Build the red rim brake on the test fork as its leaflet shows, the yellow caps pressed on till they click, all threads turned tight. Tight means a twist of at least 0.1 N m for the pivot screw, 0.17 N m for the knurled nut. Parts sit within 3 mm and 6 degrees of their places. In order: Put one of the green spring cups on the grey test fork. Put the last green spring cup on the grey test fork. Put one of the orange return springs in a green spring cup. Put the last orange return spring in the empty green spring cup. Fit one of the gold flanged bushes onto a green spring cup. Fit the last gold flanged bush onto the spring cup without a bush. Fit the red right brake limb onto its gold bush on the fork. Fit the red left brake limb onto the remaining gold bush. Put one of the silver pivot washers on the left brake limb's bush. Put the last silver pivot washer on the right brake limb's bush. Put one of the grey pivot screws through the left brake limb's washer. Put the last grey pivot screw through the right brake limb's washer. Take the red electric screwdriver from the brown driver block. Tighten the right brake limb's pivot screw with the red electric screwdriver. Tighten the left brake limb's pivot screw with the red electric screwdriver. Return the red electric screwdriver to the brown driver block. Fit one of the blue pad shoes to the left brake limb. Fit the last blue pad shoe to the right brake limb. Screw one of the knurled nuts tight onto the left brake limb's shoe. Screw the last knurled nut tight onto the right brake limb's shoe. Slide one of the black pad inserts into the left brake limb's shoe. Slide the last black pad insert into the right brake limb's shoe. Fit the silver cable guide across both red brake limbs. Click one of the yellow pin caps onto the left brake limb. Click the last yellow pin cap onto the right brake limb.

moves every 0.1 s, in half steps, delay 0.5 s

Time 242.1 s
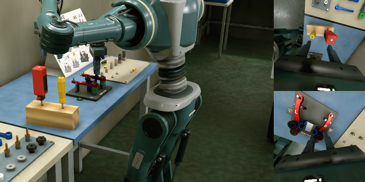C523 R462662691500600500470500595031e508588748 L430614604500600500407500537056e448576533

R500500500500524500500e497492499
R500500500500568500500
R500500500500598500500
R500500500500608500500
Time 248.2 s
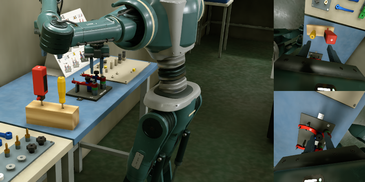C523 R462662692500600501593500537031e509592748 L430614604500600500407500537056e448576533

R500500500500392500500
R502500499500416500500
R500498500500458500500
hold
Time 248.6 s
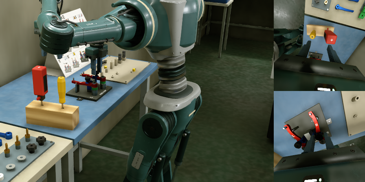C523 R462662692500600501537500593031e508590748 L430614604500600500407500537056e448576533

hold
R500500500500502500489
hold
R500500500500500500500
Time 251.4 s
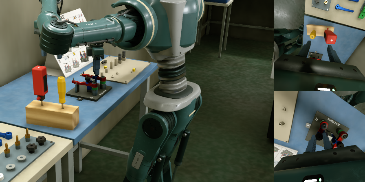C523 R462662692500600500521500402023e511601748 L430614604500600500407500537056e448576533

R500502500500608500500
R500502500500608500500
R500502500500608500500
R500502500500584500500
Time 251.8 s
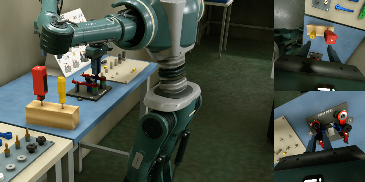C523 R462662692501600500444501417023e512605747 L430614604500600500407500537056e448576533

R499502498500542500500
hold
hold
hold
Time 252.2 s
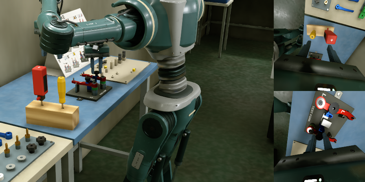C523 R462662692500600501400501493023e514611745 L430614604500600500407500537056e448576533

R500500500500500500510
R500500500500500500508
hold
hold
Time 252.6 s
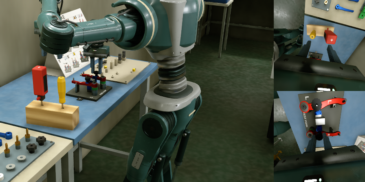C523 R462662692501600501402500522023e514612745 L430614604500600500407500537056e448576533

R500500500500474500500
R500500500500434500500
R498500501500406500500
R500500500500396500500
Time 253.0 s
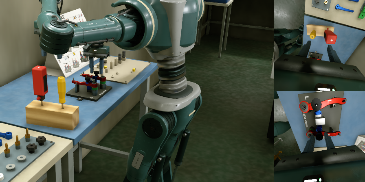C523 R462663692501600501403501522031e514612745 L430614604500600500407500537056e448576533

R499500498499394498500
R500500500499392498500
R500500500500394500500
R500500500500394500500
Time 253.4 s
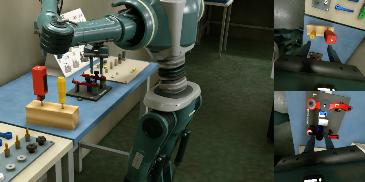C523 R462663692500600501400501491031e514611745 L430614604500600500407500537056e448576533

R502500499500396500500
R500500500500394500500
R500500500499394498500
R500500500499394498500
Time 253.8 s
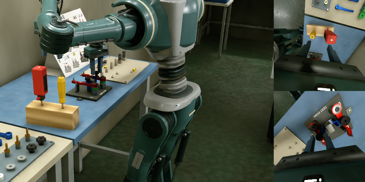C523 R462663692501600501437501423031e512606746 L430614604500600500407500537056e448576533

R500500500500394500500
R500500500500392500500
R500500500499394498500e492476501
R500500500499396498500
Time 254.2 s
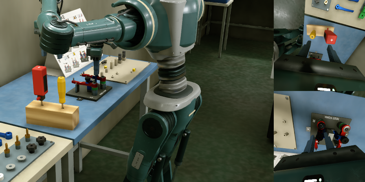C523 R462663692501600501519501402031e511601747 L430614604500600500407500537056e448576533

R500500500500394500500
R499500498500394500500
R500500500499394498500
R500498500499394498500
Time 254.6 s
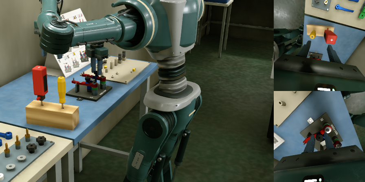C523 R462663692500600501583500445031e510597748 L430614604500600500407500537056e448576533

R500500500500396500500
R500500500500396500500
R500500500499394498500
R500500500499394498500
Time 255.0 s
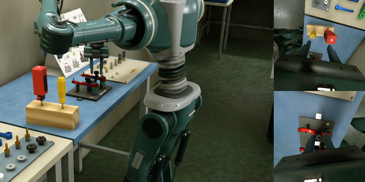C523 R462663692500600501599500510031e509594748 L430614604500600500407500537056e448576533

R500500500500394500500
R500500500500394500500
R502500499500418500500
R500500500500460500500
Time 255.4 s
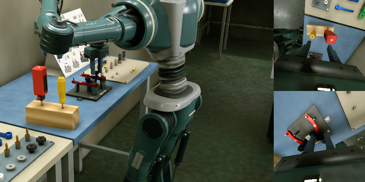C523 R462663692500600501563499577031e508591748 L430614604500600500407500537056e448576533

hold
hold
R500500500500500500469
hold
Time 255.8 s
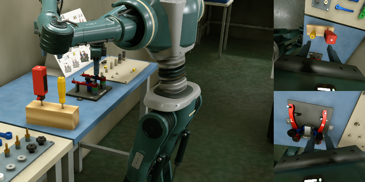C523 R462663692500600501491499600031e508589748 L430614604500600500407500537056e448576533

hold
hold
hold
hold
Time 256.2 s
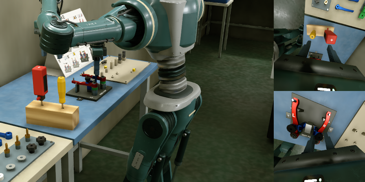C523 R462663692500600501481499598031e508588748 L430614604500600500407500537056e448576533

R500500500500546500500
R500500500500590500500e499504498
R500500500500606500500
R500500500500604500500
R500500500500606500500
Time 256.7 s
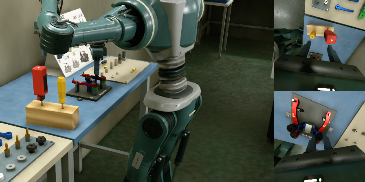C523 R462663692500600501481499598023e508588748 L430614604500600500407500537056e448576533

R500500500501606502500
R500500500501608502500
R501500502500606500500
R501500502500608500500
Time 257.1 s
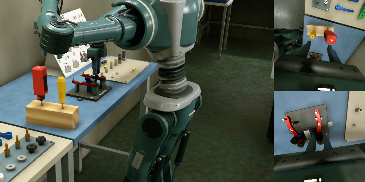C523 R462663691500600501542499591023e508589748 L430614604500600500407500537056e448576533

R498500501500606500500
R501500502501608502500
R501500502501608502500
R501500502500608500500
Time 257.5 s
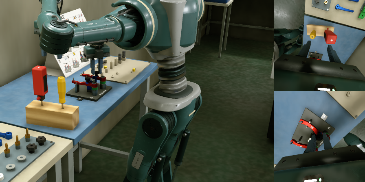C523 R462663691500600501597500525023e509593748 L430614604500600500407500537056e448576533

R501500502502606499500
R501500502502606499500
R501500502500608500500e504512498
R501500502500606500500
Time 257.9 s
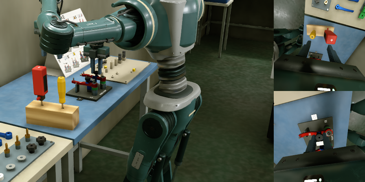C523 R462663691500600501585501448023e510597748 L430614604500600500407500537056e448576533

R500500500502606499500
R500500500502608499500
R500500500500604500500
R500500500500586500500
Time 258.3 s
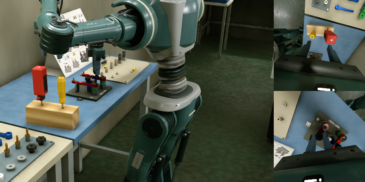C523 R462663692500600501532501405023e511600748 L430614604500600500407500537056e448576533

R500500500500566500500
R501500502500556500500
R501500502500552500500
R500500500502540499500
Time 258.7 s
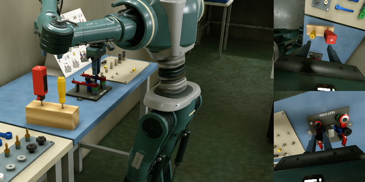C523 R462663692500600501456501410023e512604747 L430614604500600500407500537056e448576533

R500500500502528499500
R500500500500520500500
R500500500500518500500
R500500500500520500500
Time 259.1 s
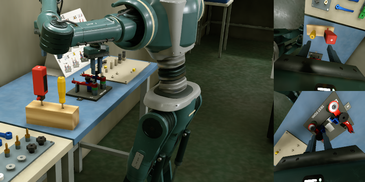C523 R462663692500600500418500442023e513607747 L430614604500600500407500537056e448576533

R500500500500520500500
R500500500500518500500
R500500500500494500500
hold
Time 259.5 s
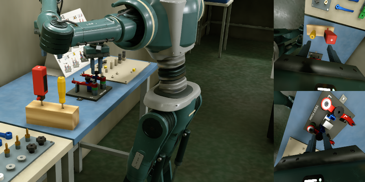C523 R462663692500600500409500459023e513608746 L430614604500600500407500537056e448576533

hold
hold
hold
R500500500500498500510
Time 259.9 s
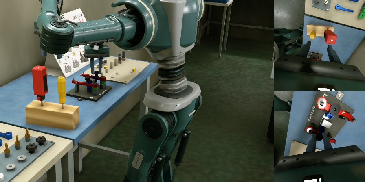C523 R462663692500600500405500467023e514609746 L430614604500600500407500537056e448576533

R500500500500498500509
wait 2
R501490502
R501472502
R503462512500502500500
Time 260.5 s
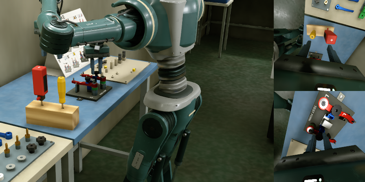C523 R462663691500600500406500465023e514609746 L430614604500600500407500537056e448576533

R506468526500506500500
R511480541500510500495
R516492558500514500500
R519498577500518500500
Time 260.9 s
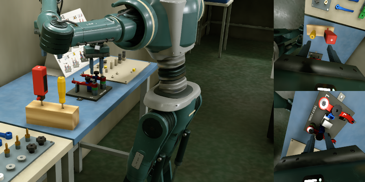C523 R462662692500600500407500464032e514609746 L430614604500600500407500537056e448576533

R524500594500520500500
R526500602500522500500
R526500608500524500500
R528502608499524498500
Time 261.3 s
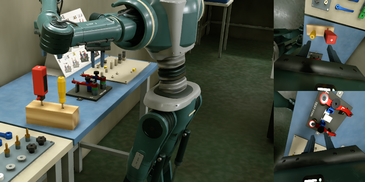C523 R463656697500600500405500468027e516605750 L430614604500600500407500537056e448576533

R528502608502524499500
R525500607502524499500
R525498607500524500500
R525500607500524500500
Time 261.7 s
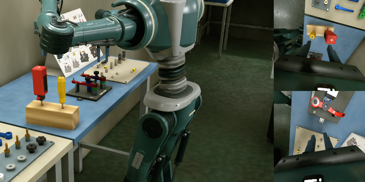C523 R468655716500600500402500483027e530603758 L430614604500600500407500537056e448576533

R526502608500524500500
R527500606500524500500e540480507
R527500606500524500500
R524500598500522500500
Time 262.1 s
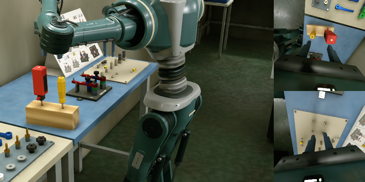C523 R474655739500600500400500501027e545600763 L430614604500600500407500537056e448576533

R521502585503520501500
R516512569503516501500
R511526552500512500500
R508534534500508500500
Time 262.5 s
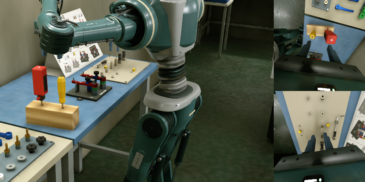C523 R481655765500600500402500521027e557595765 L430614604500600500407500537056e448576533

R503536516
R502528504
R500516500
hold
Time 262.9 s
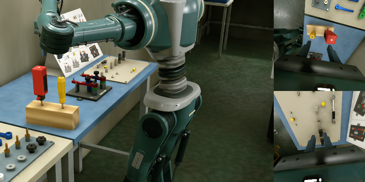C523 R485656781500600500406500533027e559595765 L430614604500600500407500537056e448576533

hold
R500500500
hold
hold
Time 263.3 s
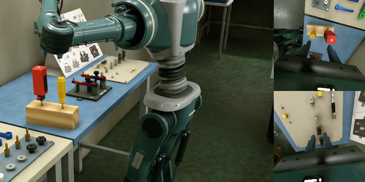C523 R486663785500600500407500536027e558597765 L430614604500600500407500537056e448576533

hold
R499512498
R499522498500502500500
R499524498
R499518498
R499512498
hold
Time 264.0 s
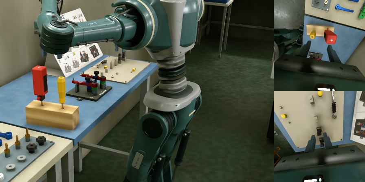C523 R487664785500600500407500536027e558597765 L430614604500600500407500537056e448576533

hold
R500500500500500500473
hold
hold
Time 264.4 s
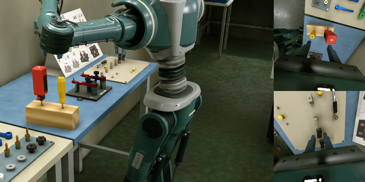C523 R486669785500600500407500537027e557599765 L430614604500600500407500537056e448576533

hold
hold
hold
hold
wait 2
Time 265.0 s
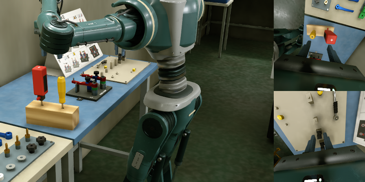C523 R486669785500600500407500537026e557599764 L430614604500600500407500537056e448576533

hold
R502476499
R502452499
R500430500
R498420496500496500500
R496420484500486500500
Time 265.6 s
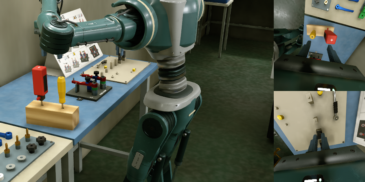C523 R486669785500600500407500537014e557599764 L430614604500600500407500537056e448576533

R493432468499474498500
R488450451499460498500
R484468435500446500500
R480486422500434500500
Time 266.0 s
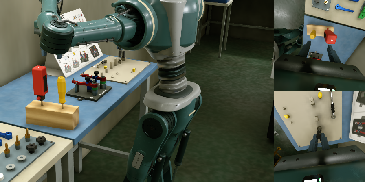C523 R486658785500600500407499537014e559596765 L430614604500600500407500537056e448576533

R477496414500428500500e478496500
R473500405499422498500
R473500401499418498500
R474500396498414501500
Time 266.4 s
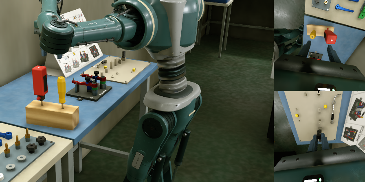C523 R484645777500600500401500514014e559592766 L430614604500600500407500537056e448576533

R474500396498414501500
R472500399500414500500
R472500397500414500500
R472500397500414500500
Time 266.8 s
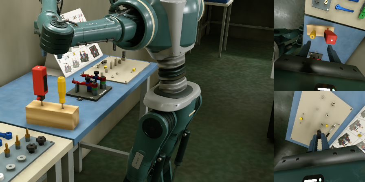C523 R478644755501600500412501452014e552592766 L430614604500600500407500537056e448576533

R472500397500414500500
R472500397500414500500
R472500397498416501500
R474500398497416499500
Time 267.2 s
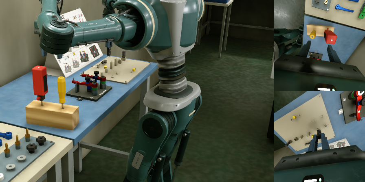C523 R473644735500600500452501412014e543594764 L430614604500600500407500537056e448576533

R472500399500414500500
R472500399500416500500
R474500402500420500500
R478502418498430501500
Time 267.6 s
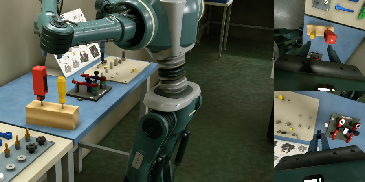C523 R466644713500600501515501401014e528596759 L430614604500600500407500537056e448576533

R482504436498446501500
R488514455498462501500
R492524471500474500500
R496530486500488500500
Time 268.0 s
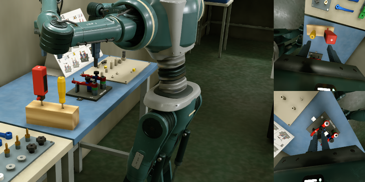C523 R460644691501600501570500429014e511596749 L430614604500600500407500537056e448576533

R498528496
R500518500
R500508500
R500504500
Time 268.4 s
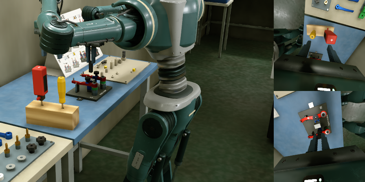C523 R457646678500600500591500459014e501596739 L430614604500600500407500537056e448576533

hold
hold
hold
hold
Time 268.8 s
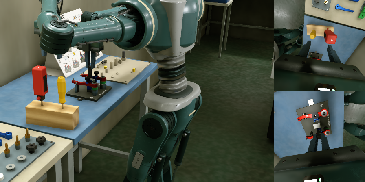C523 R456651677500600500593500462014e500598738 L430614604500600500407500537056e448576533

R499502498500496500500
R497506499498492501500
R497510497498490501500
R497510499
R499510498
R500512500
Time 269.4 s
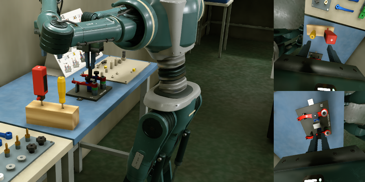C523 R456651677500600500593500463014e500599738 L430614604500600500407500537056e448576533

R500512500
R500510500
R500510500
R500512500
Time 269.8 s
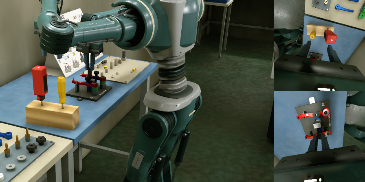C523 R456653677500600500595500467014e500599738 L430614604500600500407500537056e448576533

R500512500
R500512500
R500510500
R500510500
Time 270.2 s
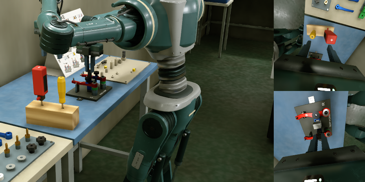C523 R456656677500600500594500467014e501601737 L430614604500600500407500537056e448576533

R500510500
R500512500
R500512500
R500512500
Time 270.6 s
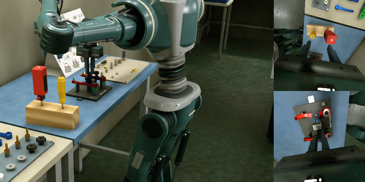C523 R456658677500600500594500467014e501602737 L430614604500600500407500537056e448576533

R500510500
R500510500
R500512500
R500512500
